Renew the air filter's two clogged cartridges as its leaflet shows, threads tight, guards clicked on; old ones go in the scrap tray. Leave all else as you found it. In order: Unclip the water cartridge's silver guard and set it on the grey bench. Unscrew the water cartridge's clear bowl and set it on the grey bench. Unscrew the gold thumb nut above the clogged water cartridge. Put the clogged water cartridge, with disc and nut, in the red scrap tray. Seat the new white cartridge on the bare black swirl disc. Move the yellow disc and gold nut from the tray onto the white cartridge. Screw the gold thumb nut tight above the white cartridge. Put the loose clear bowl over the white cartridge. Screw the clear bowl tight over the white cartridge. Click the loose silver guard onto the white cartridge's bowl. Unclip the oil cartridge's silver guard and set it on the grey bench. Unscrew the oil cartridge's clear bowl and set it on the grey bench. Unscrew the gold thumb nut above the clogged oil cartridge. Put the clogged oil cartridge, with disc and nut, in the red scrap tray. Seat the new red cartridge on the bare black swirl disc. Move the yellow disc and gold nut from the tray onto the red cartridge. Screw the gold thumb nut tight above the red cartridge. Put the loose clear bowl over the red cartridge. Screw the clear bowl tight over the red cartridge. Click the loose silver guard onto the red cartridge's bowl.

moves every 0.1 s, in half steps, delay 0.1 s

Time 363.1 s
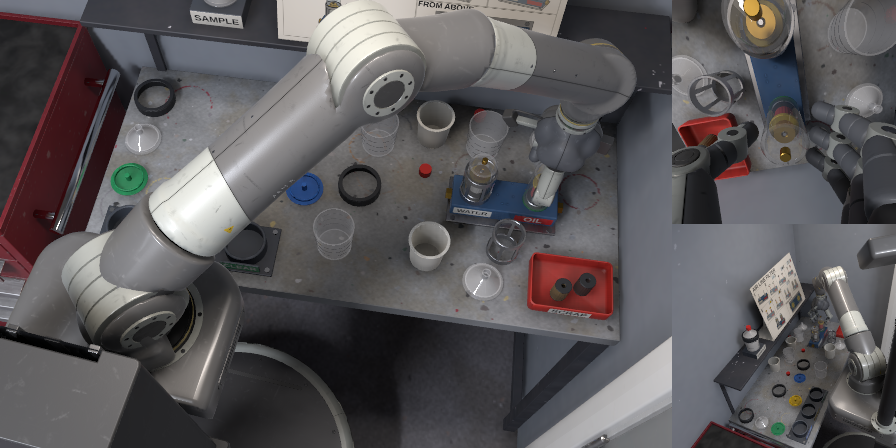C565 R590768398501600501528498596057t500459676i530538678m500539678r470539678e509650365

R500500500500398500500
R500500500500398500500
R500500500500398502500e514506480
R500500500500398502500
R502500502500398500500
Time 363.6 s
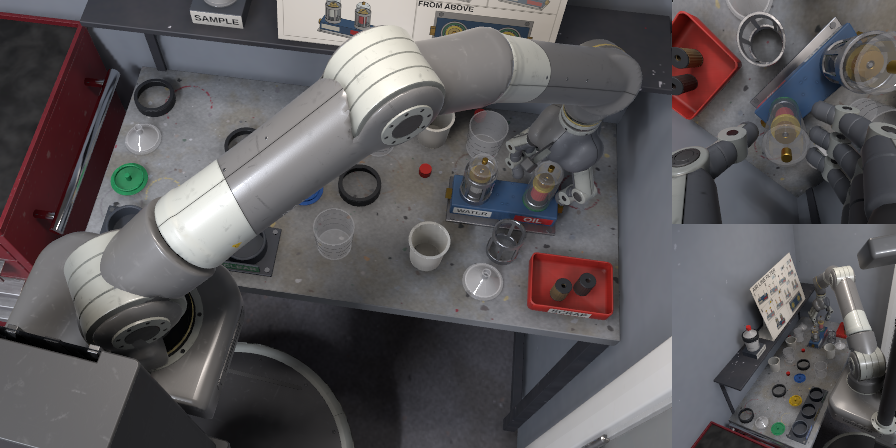C565 R590768398499600501435498576057t500459676i530539678m500539678r470539678e513651357

R502500500500398500500t500508500i500492500m500492500r500492500
R500500500500400500500t500512500i500489500m500488500r500489500
R500500502500422500500t500512500i500489500m500488500r500489500
R504500501500464500500t500501500i500501500m500500499r500501500
R504500499500492500500t500507497i500500499m500496498r500500499
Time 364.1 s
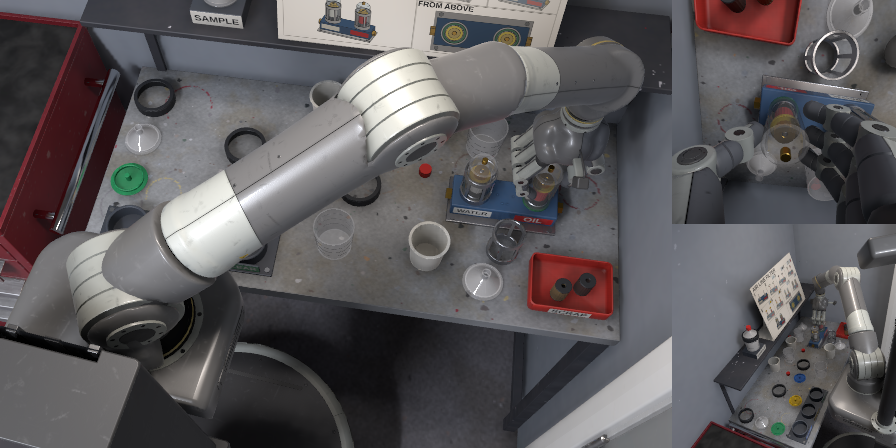C565 R590768399498600500400498502044t500466676i530528678m500534679r470529678e517653352

Rt500515494i500496498m500490496r500496498
Rt500519494i500492498m500486497r500492498
Rt500516495
Rt500518495i500493499m500481497r500493499
R496498499500524500500t500518494i500494499m500479496r500494499
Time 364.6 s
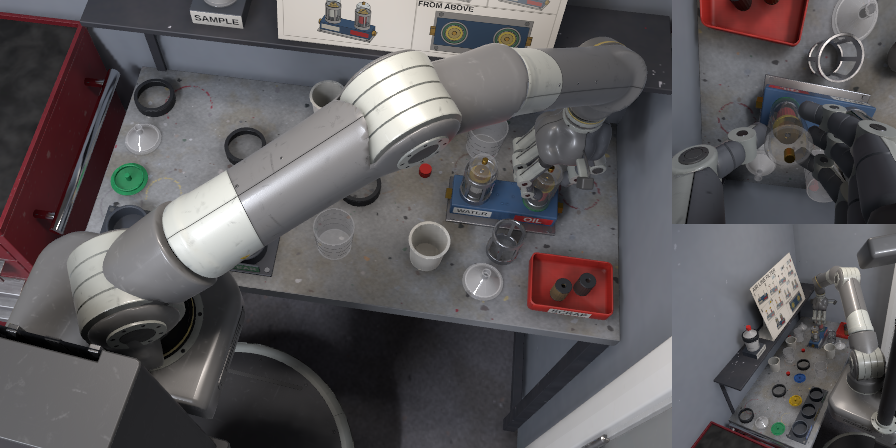C565 R591768399498600500400498501042t500470674i530523676m500536678r470524676e518654352

R496498497500566500500t500518494
R496498497500594500500t500520494i500497500m500477495r500496500
R496500497500604500500i500498500
R496500499500604498500i500498499r500497499
R494500499500604498500
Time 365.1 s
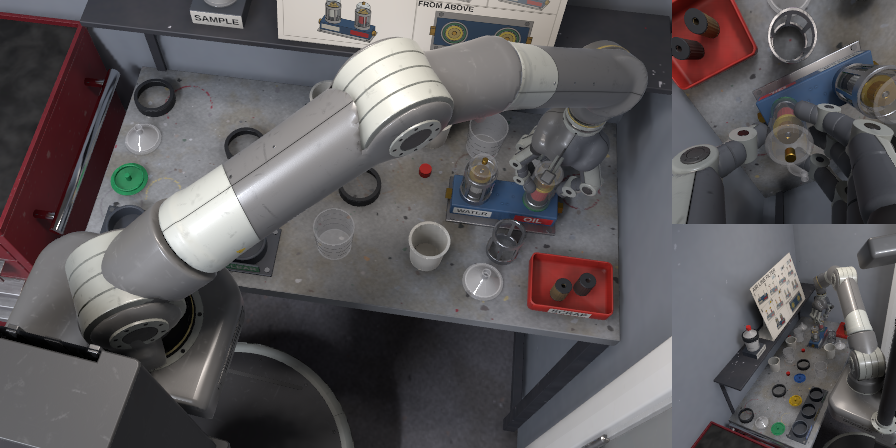C565 R591768398498600502426497567042t500471675i530519675m500536679r470520676e516652355

R496500501500602500500
R496500501498602500500
R496500501498602500500
R497500504500602500500i500498500m500476494
R497500504500602500500
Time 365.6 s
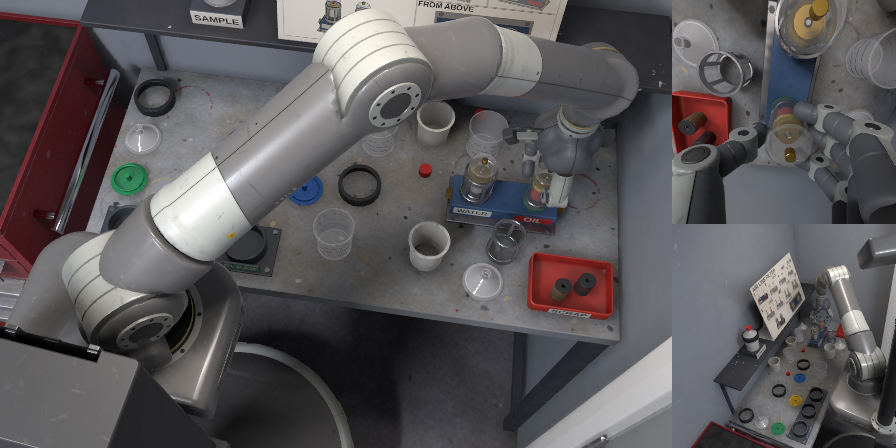C565 R589768397501600502516498599042t500471675i530518675m500536679r470519675e511650362

R499500504498602500500
R499500504498602500500
R499500504500602500500
R502500502500602500500
R502500502498602500500
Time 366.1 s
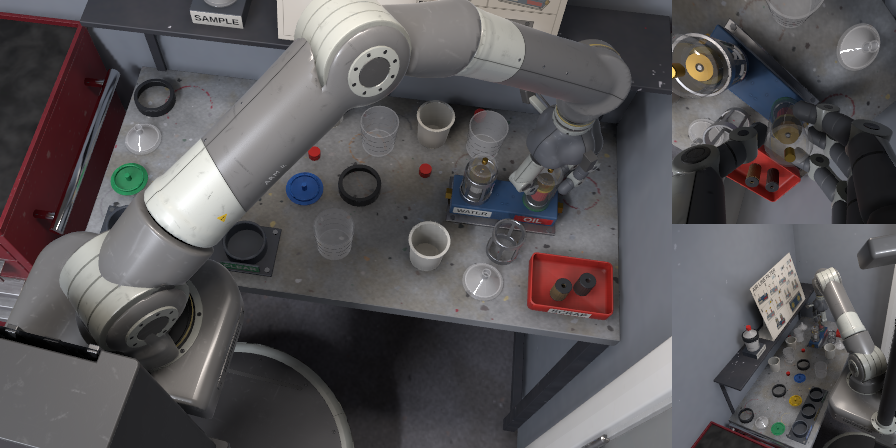C565 R589768398502600501591498541042t500471675i530518675m500536679r470519675e506651370

R502500502498604500500e480522543
R504500503500604500500
R504498501500602500500
R504500501500602500500
R504500501498602500500
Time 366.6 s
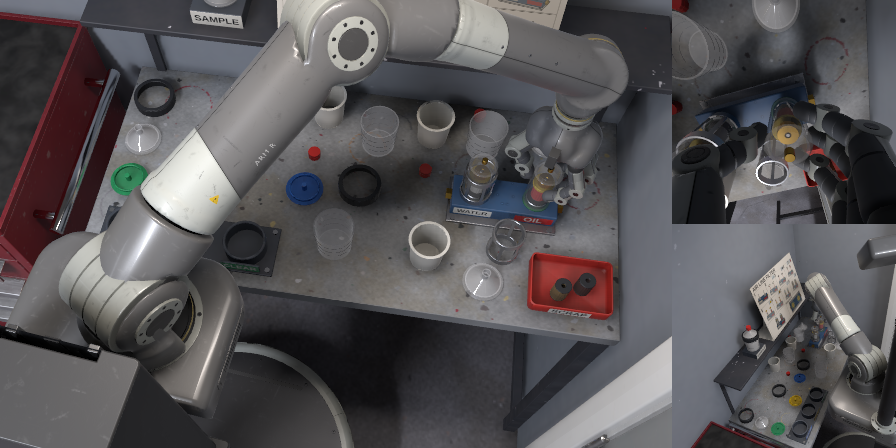C565 R589768399502600499584498446042t500471675i530518675m500536679r470519675e501656381

R504500499500602500500
R505500497500602500500
R503498496500602502500
R503500496500602500500
R503500496500602500500
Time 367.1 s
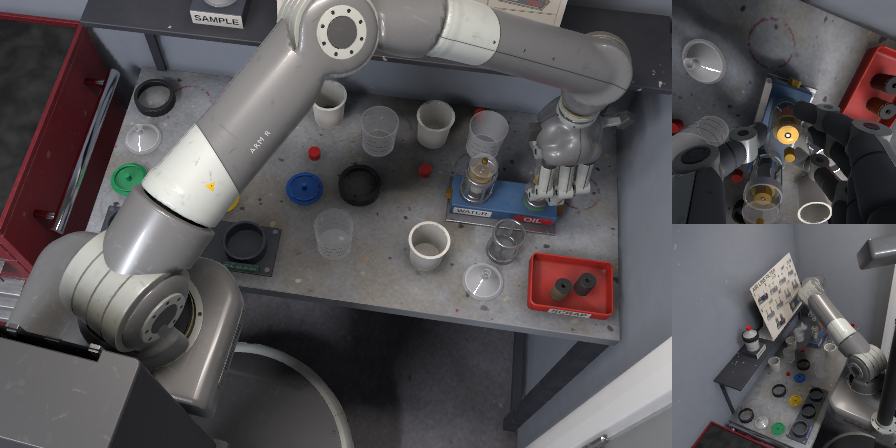C565 R590768400500600498502498400042t500471675i530518675m500536679r470519675e498664388

R501498494500604500500
R501500494500604500500
R501500494500602500500
R499498494500602500500
R499500494500604500500e492534519
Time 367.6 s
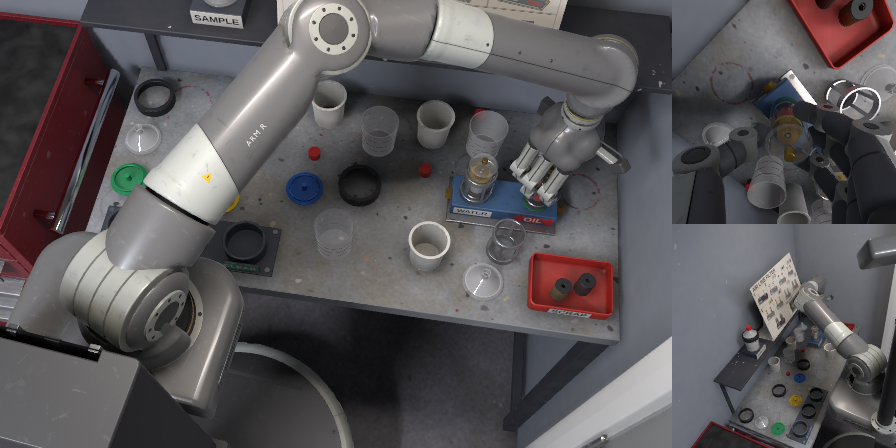C565 R591768399498600499418498443042t500471675i530517675m500536679r470519675e497672393

R497500495500604500500
R497500495500606500500
R496500499502606500500i500502500m500475493r500496499
R496500497502582500500
R498500502500542500500
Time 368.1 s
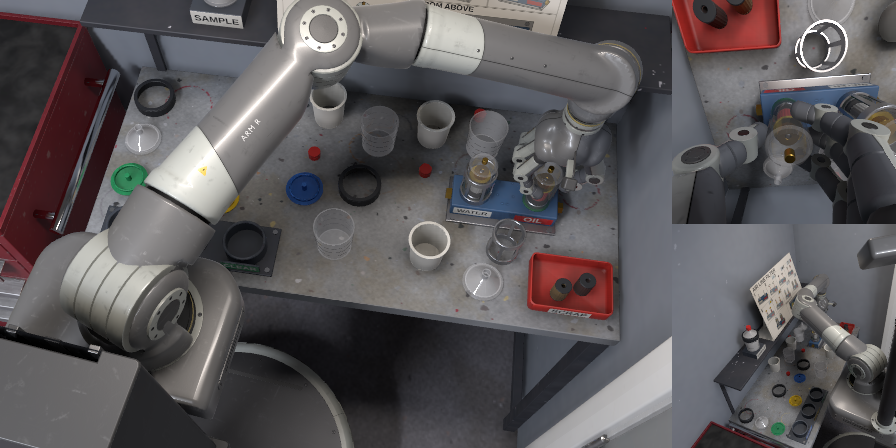C565 R591768398499600501406498534042t500471675i530516675m500536679r470521676e495680398

Rt500521493i500501501m500473493r500496499
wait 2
Rt500511497m500486497r500498500
Rt500501500i500500499m500499500r500501500
Rt500499500i500502500m500501500r500502500
Rt500498500i500504500m500503500r500503500
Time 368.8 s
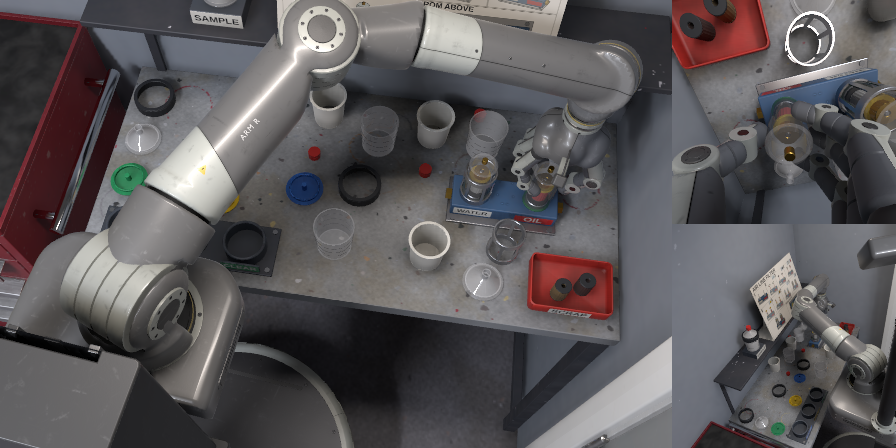C565 R591768398498600501410498543044t500470676i530516674m500537679r470520676e494682398

Rt500497500i500505501m500504500r500504500
Rt500492500i500516502m500507500r500513501
Rt500489500i500522503m500505500r500515502
Rm500501499r500513502
Rt500496500i500509501m500496499
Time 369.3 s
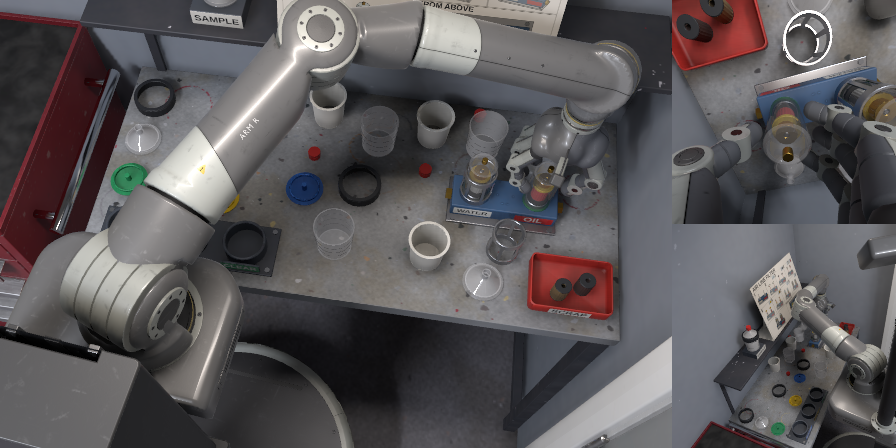C565 R590768398498600501410498544059t500461676i530533677m500544679r470533677e494682399

Rr500504501
Ri500500501r500502500
hold
hold
R500476500500496500500t500492500i500508500m500507500r500509500
R500450500500490500500
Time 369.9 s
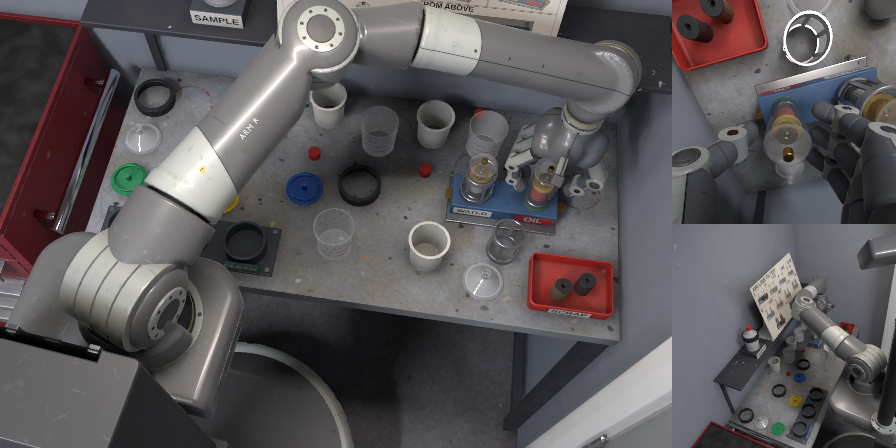C565 R590768398498600501410498544058t500459676i530539678m500540678r470539678e494682398

R498436498500488500500r500507500
R495440493500488500500
R480454476500488500500
R462474454500488500500i500501500e466464510
R449496437500488500500
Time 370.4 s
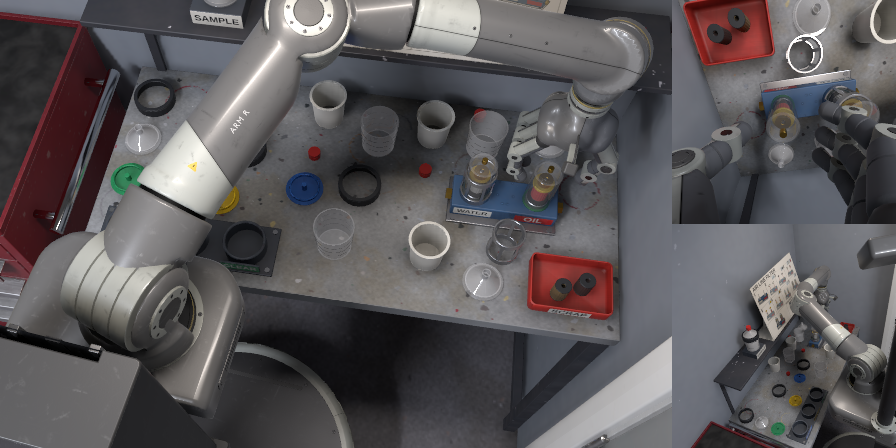C565 R588753394499600501406499533072t500451676i530546678m500546678r470547678e491672397

R446518433498490500500
R450544440498490500500
R460562452498488500500
R477562471498488500500
R490550486498490500500
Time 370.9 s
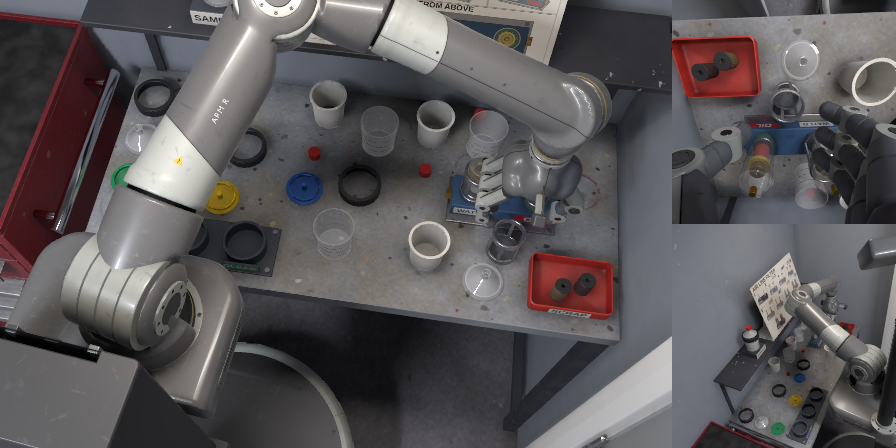C565 R575763379500600501403500522072t500451676i530547678m500547678r470547678e483667401

R497528495498494500500
R498508500500498500500
hold
hold
R500518500t500501500m500499500
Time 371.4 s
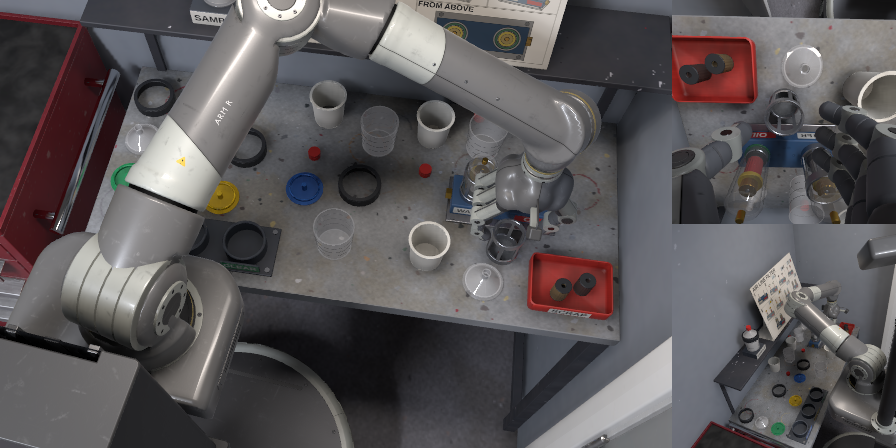C565 R574768378500600501402500518072t500451676i530547678m500547678r470547678e483669402

R498538500t500504500i500498500m500498500r500498500
R498544498t500501500i500499500m500499500r500500501
R500540500r500499500
R500530500498500500500
R500522500t500504500i500496500m500496500r500496500
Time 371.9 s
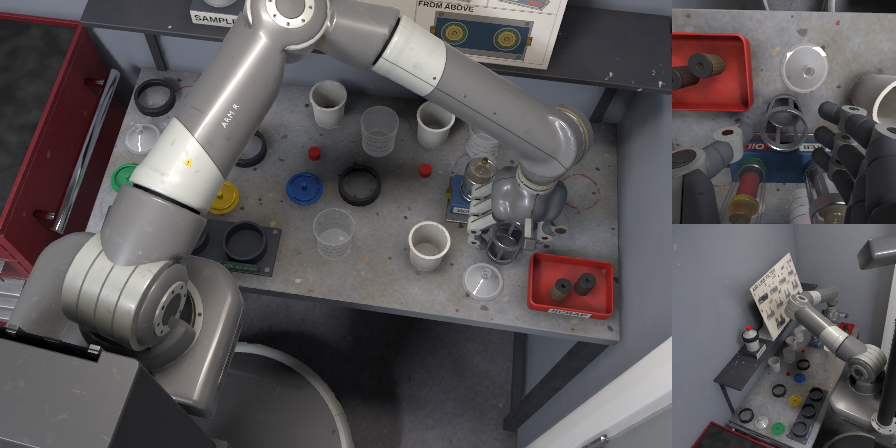C565 R574778378500600500402500519069t500453676i530546678m500546678r470546678e485674402

R502512500t500512500i500488500m500488500r500488500
R504504499t500512500i500488500m500488500r500488500
Rt500512500i500488500m500488500r500488500
Rt500501500m500499500
Rt500511497i500497499m500493498r500497499
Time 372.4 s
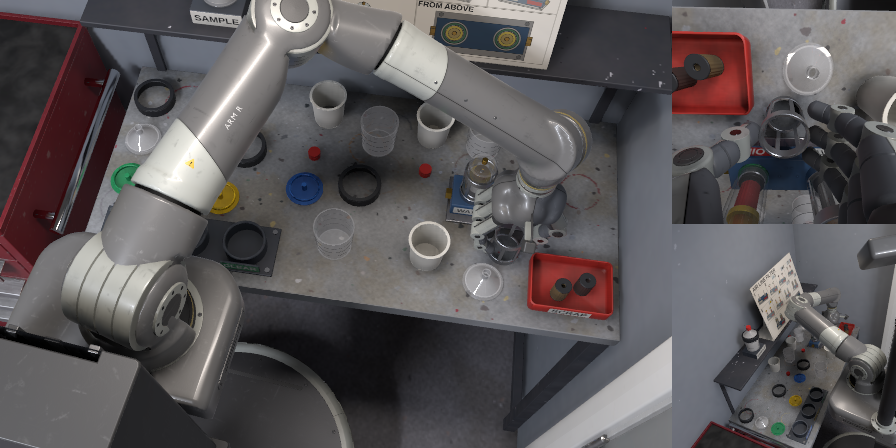C565 R575780378500600500402500519052t500462676i530533678m500537679r470533678e485676403

Rt500523493i500493497m500486496r500493497
Rt500532489i500489496m500481495r500488496
Rt500527490m500478494r500490497
R500496500t500528490i500490498m500470493r500488497
R500484500500496500500t500527490i500490498m500469492r500488497
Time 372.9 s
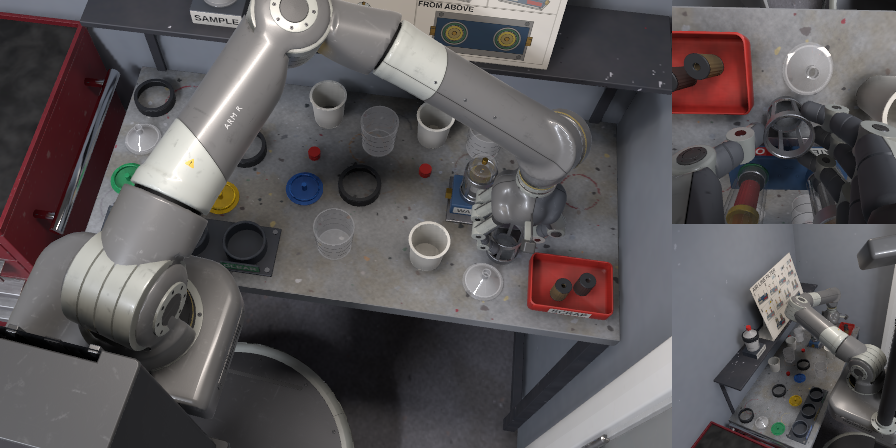C565 R575780378500600500402500519049t500468674i530526676m500541679r470527676e485676403

R500468500500490500500
R500442500500488500500
R503418505502490500500
R507404507500490500500
R510400512500490502500
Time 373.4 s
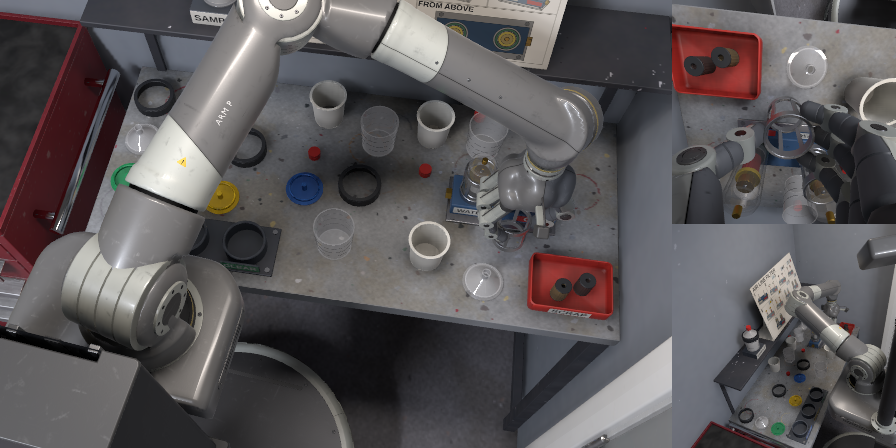C565 R575765379500600500401500510049t500468675i530526676m500541679r470526676e483668401

R516398521500488502500
R521402526500488500500
R531410538500490500500
R539424550500490502500
R546454559500490502500
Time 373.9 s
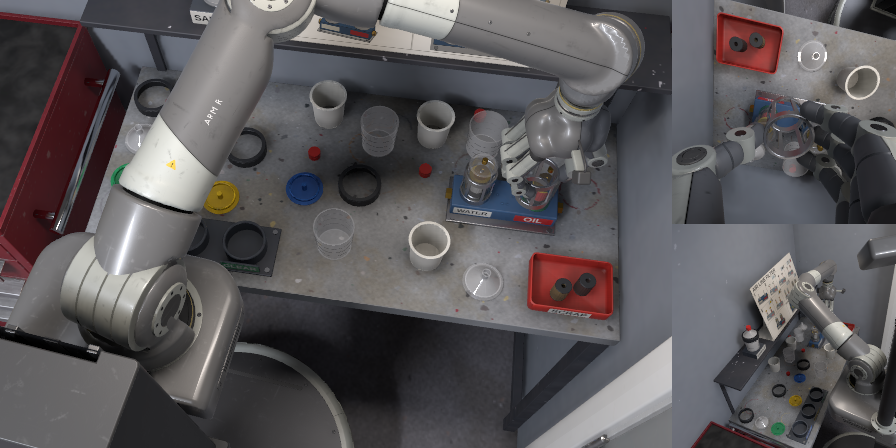C565 R581738386500600500400500499049t500468675i530526676m500541679r470526676e483656395

R548488560500490500500
R536520547500488500500
R520536526502488498500
R508526512
R502510502
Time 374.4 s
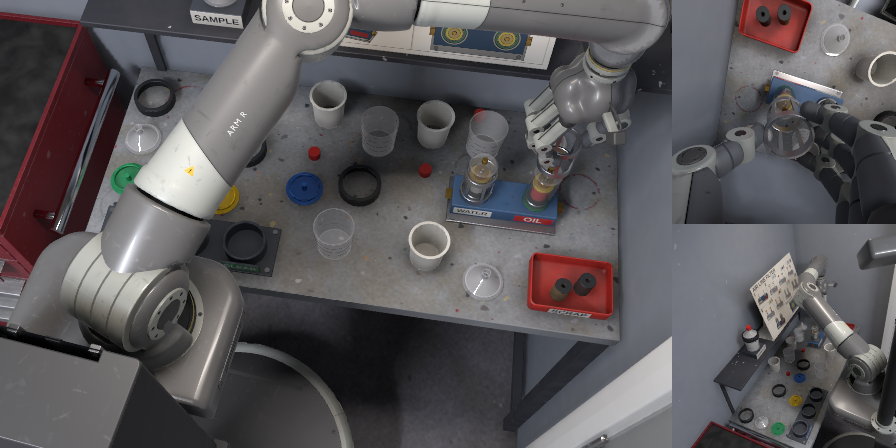C565 R590739398500600499401500489049t500468675i530526676m500541679r470526676e492662392

hold
R498500500500500500500
hold
R500500500
R504510501499500504500
R506520499497500507500
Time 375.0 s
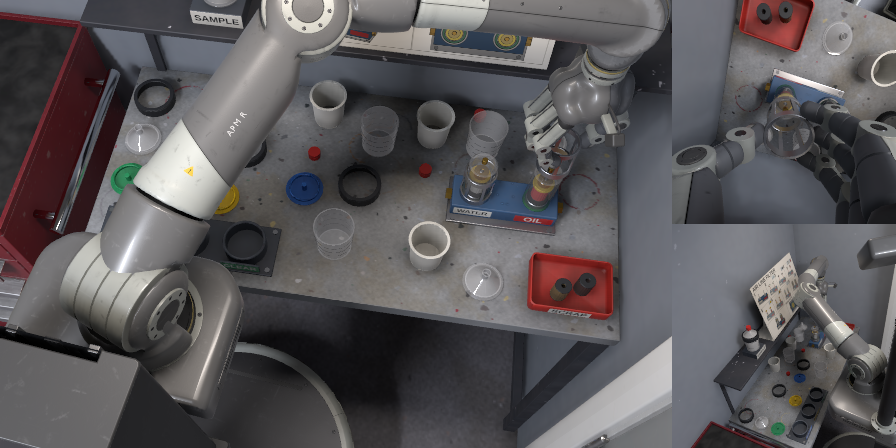C565 R590740398500600500401500489049t500468675i530526676m500541679r470526676e492663392

R504524499497500507500
R500526500
R498534502
R498546502
R500554500
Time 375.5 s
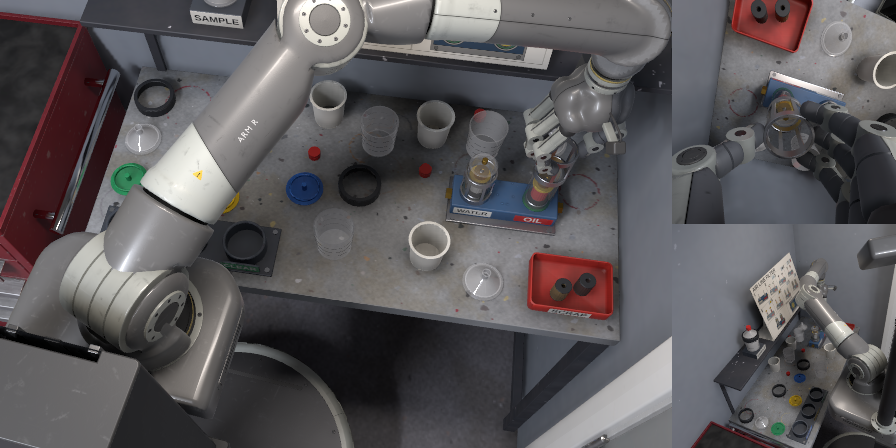C565 R591747398496600498401495489049t500468675i530526676m500541679r470526676e496668392

R500556498
R500556500t500526491i500490497
R500556500
R500552500
R498544500
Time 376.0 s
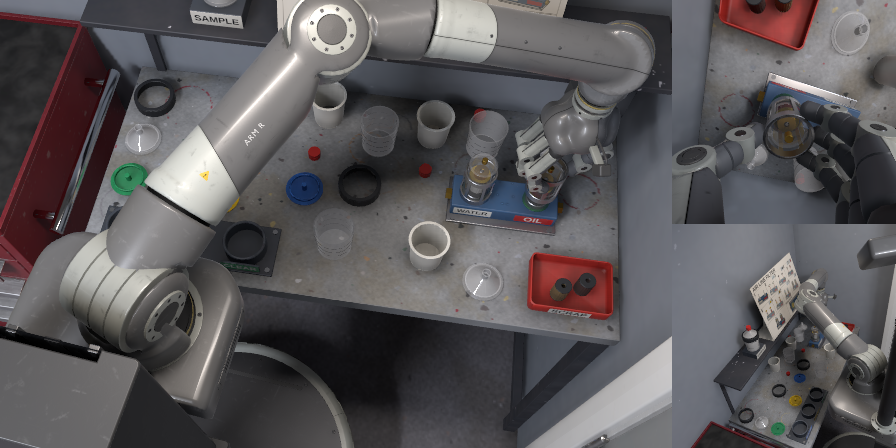C565 R591762399495600498401495489049t500468675i530525676m500540679r470526676e498675394

R498526498
hold
hold
hold
R500502500
R500506500
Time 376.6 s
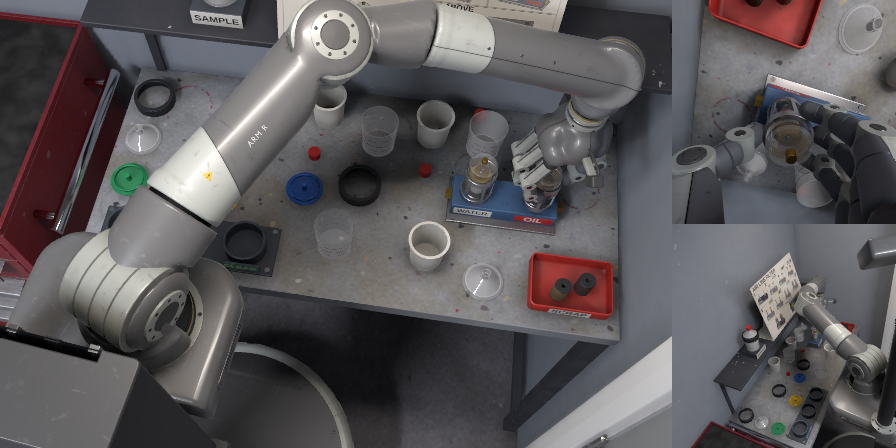C565 R591769399496600498401495489049t500468675i530525676m500540679r470526676e498678395

R500510500
R500510500
R500510498
R500514498
R500518500
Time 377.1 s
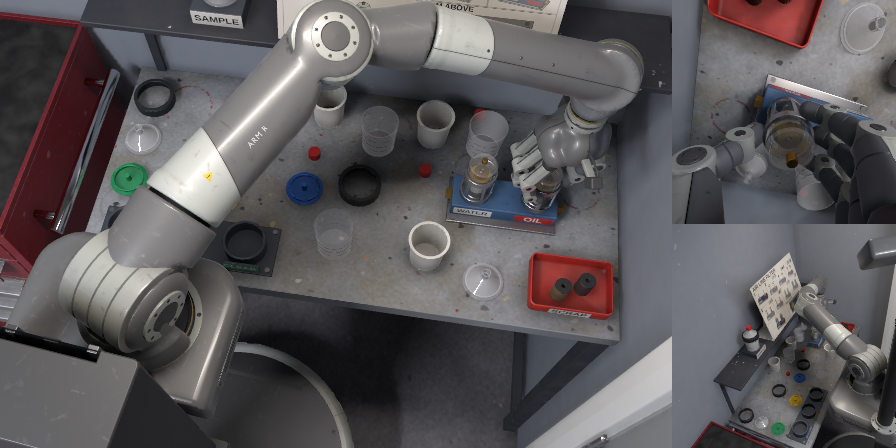C565 R591770399496600498401496489049t500468675i530525676m500540679r470526676e498679395

R500522500
hold
Rt500529489m500475495r500490498
hold
hold
R498506498e497508506
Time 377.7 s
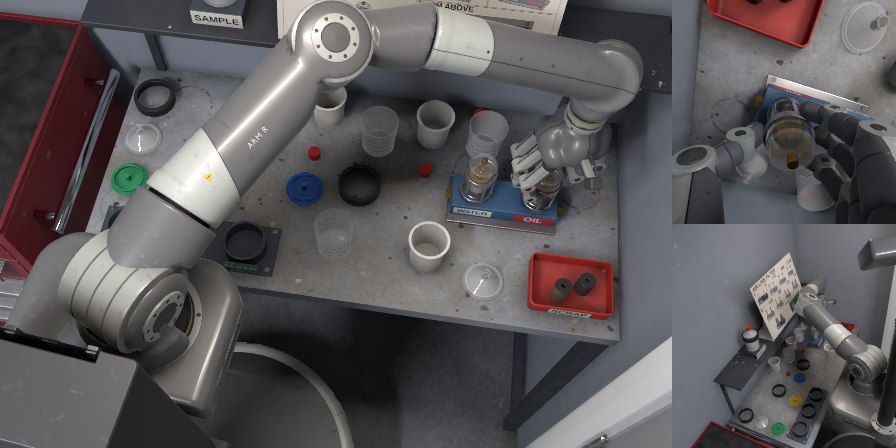C565 R591770399496600498401496489049t500468675i530525676m500541679r470526676e498679394

R498496498t500522493i500493498m500480496r500492498
R496496497t500508498i500498499m500493499r500497499
R493496497t500499500i500501500m500501500r500501500
Rt500499500i500502500m500502500r500502500
Rt500499499i500504500m500504500r500504500
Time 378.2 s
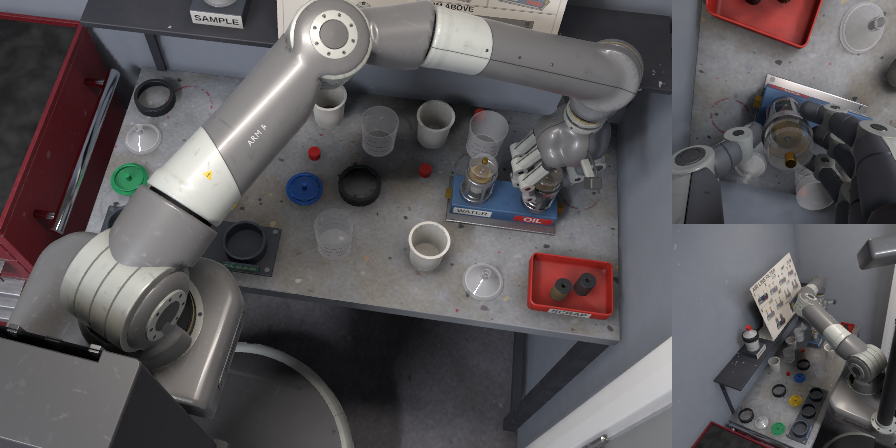C565 R591770399496600498401496489053t500465675i530526676m500541679r470527677e497679395

Rt500498499i500505500m500505500r500505500
Rt500489500i500516501m500511500r500515501
Rt500487500i500516501m500507499r500515501
Rt500489501i500513501m500502499
Rt500496501i500506501m500496500
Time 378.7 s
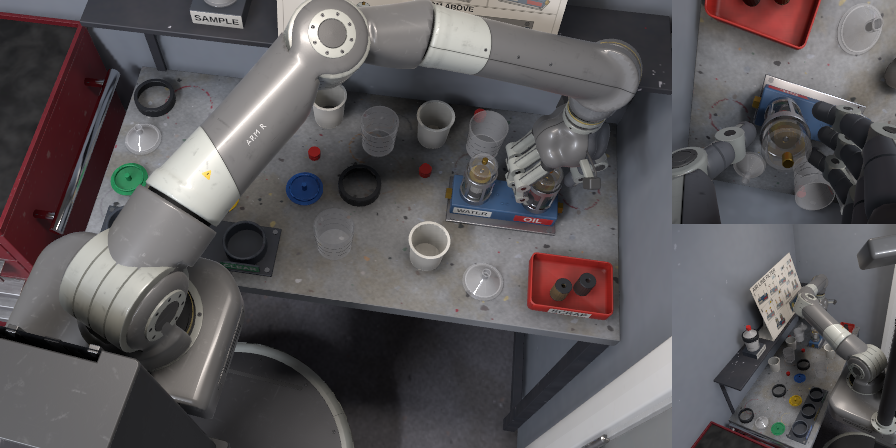C565 R590770398496600498401495489073t500454675i530541677m500550679r470542678e497679395

R500494500i500503501m500496500
R500470500t500501500m500497500r500502500
R498442500
R497414495
R492402486
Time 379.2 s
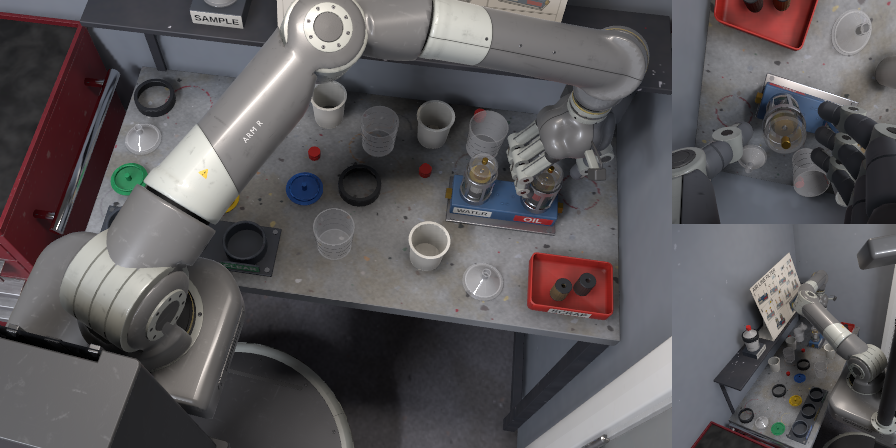C565 R590761398496600498401496489071t500452676i530546678m500546678r470545678e496675395

R482406464500500498500
R471422440
R462442422502500498500
R461462415502500498500
R469488429500500498500
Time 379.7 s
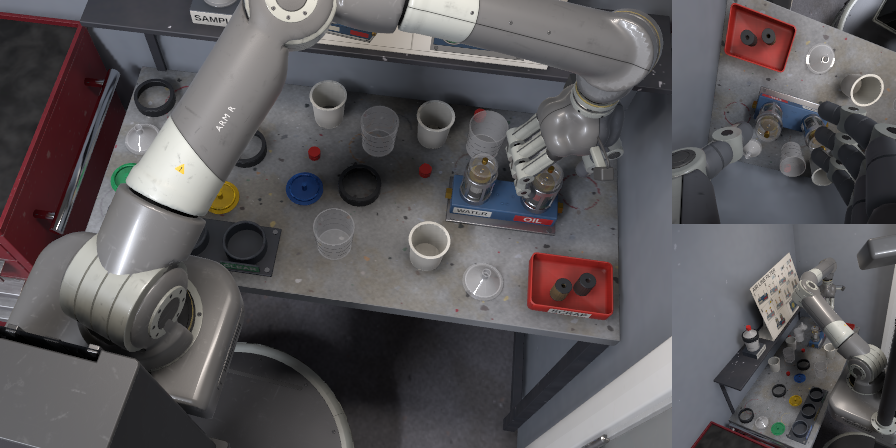C565 R583740384499600500401499489070t500452676i530546678m500546678r470546678e488657392

R477508451498500498500
R488514477
R497506493
hold
hold
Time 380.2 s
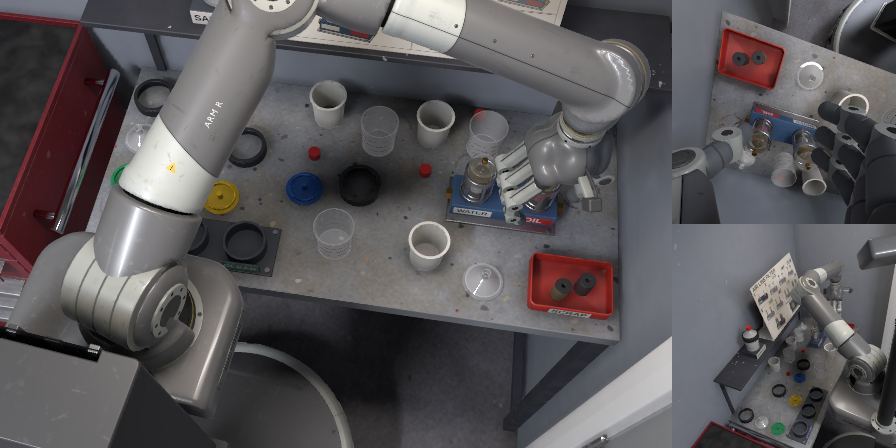C565 R579740374500600500401500489070t500452676i530546678m500546678r470546678e484652392

hold
hold
hold
hold
hold
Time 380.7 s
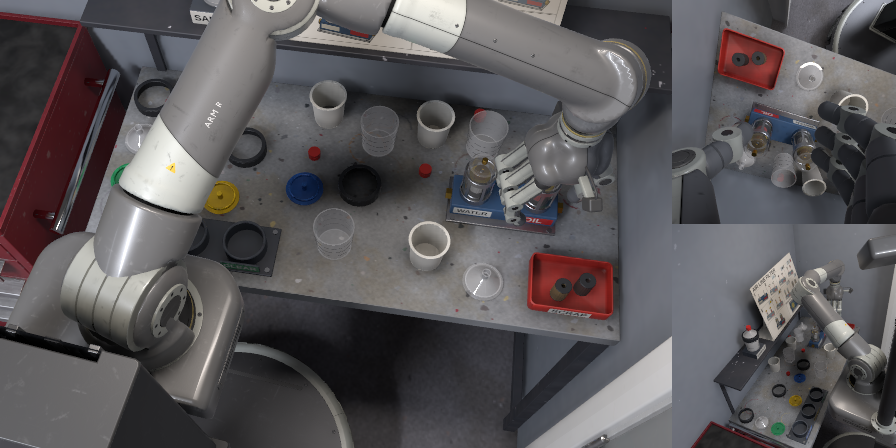C565 R579740374500600500401500489070t500452676i530546678m500546678r470546678e484652392

hold
hold
hold
hold
hold
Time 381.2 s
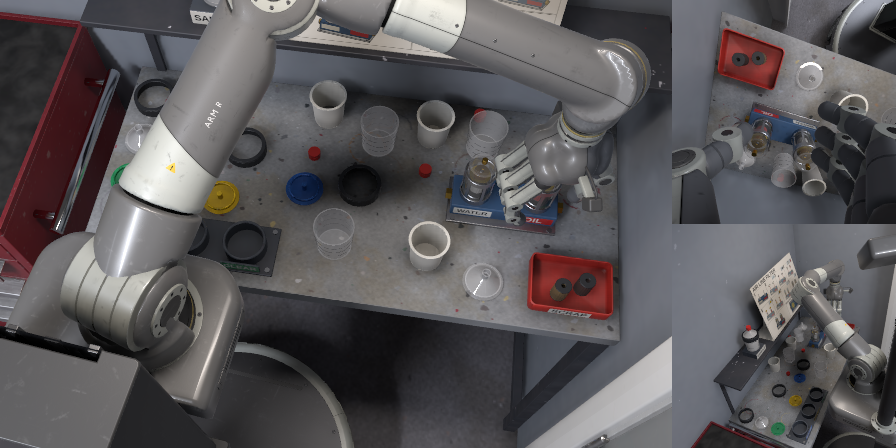C565 R579740375500600500401500489070t500452676i530546678m500546678r470546678e484652392

done
